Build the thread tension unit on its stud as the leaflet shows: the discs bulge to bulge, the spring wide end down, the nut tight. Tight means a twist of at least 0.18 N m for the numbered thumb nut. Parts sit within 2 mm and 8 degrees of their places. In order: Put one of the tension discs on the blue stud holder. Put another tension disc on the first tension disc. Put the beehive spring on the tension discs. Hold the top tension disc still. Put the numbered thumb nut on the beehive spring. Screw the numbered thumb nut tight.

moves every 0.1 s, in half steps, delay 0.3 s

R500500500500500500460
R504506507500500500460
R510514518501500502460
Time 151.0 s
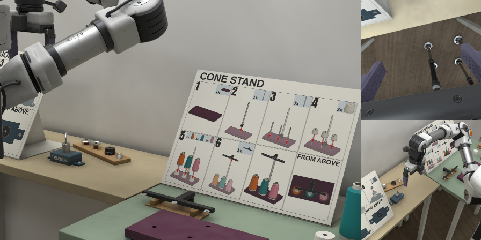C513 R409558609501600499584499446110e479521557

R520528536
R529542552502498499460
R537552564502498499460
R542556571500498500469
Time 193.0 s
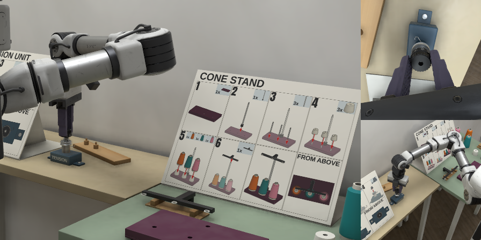C513 R425605630500600500471500404028e483540563

R499500498500408500500
R500500500499394498500
R500500500499394498500
R498500501499394498500
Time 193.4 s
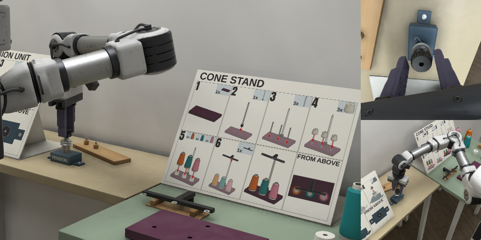C513 R425605630500600501485500401035e484540562

R500500500500394500500
R500500500500394500500
R500500500500394500500
R500502500500394500500
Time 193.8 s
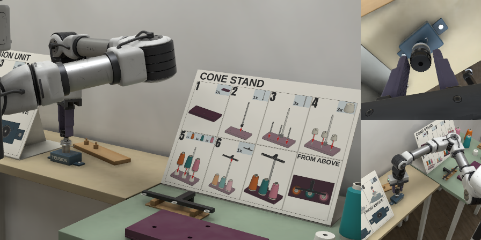C513 R425605631500600500560500420035e484544563

R500500500499394498500
R500500500499394498500
R500500500500402500482
hold
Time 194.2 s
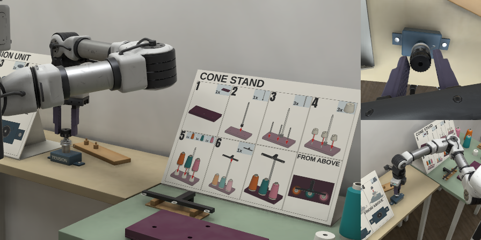C513 R426605630499600500599501487035e485548563

R500500500500504500500
R500500500500556500500
R500500500500590500500
R502500499500606500500
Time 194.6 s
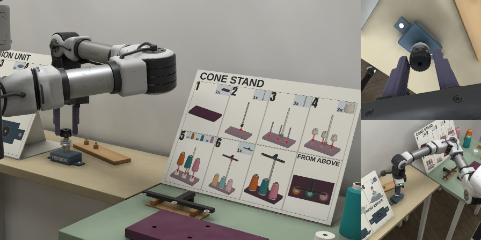C513 R426605630500600500593500538035e485550563

R502500499500608500500e499490498
R502500499500606500500
R500500500500606500500
R500500500500606500500
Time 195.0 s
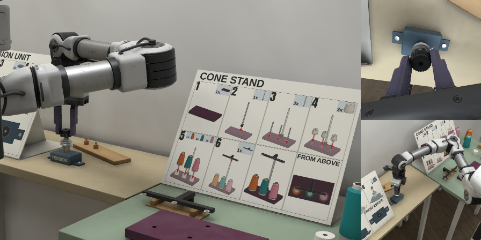C513 R425605630500600500596500473029e485548563

R503500501500602500500
R503500501501578502500
R503500501500552500500
R502500499500538500500
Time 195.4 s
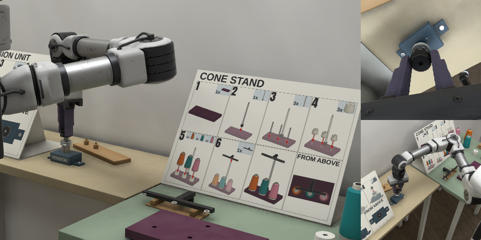C513 R425605630500600500548500412029e484545563

R502500499500534500500
R503500501500534500500
R503500501500540500500
R503500501500566500500
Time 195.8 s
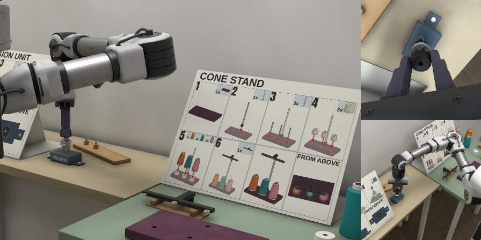C513 R425605630500600500511500401029e484542563

R503500501500584500500
R503500501500560500500
hold
hold
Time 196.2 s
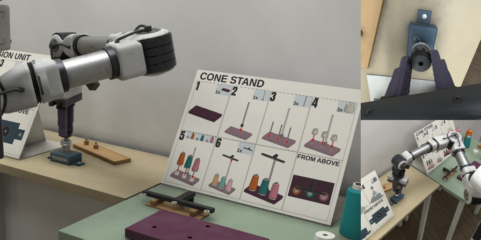C513 R425605630499600500470500404029e484540562

hold
R503500501499488498510
R503500501499470498507
R503500501500438500500
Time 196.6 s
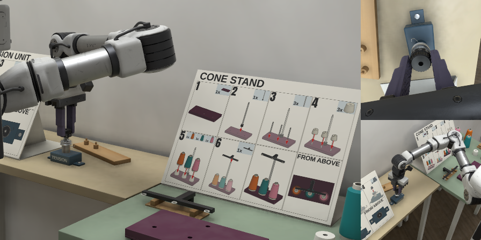C513 R425605630499600500454500411029e483539562

R500500500500410500500
R497500499502396499500
R497500499502392499500
R500500500499394498500
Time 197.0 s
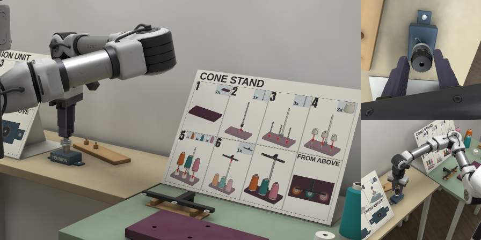C513 R426605631500600500485500401036e484540562

R501500502499394498500
R500500500500394500500
R502500499500394500500
R500500500499394498500
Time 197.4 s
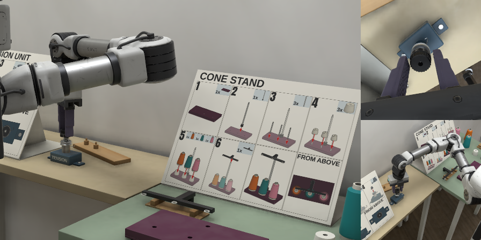C513 R425605631500600500560500420036e484544563

R500500500499394498500
R500500500500394500500
R500500500500402500481
hold
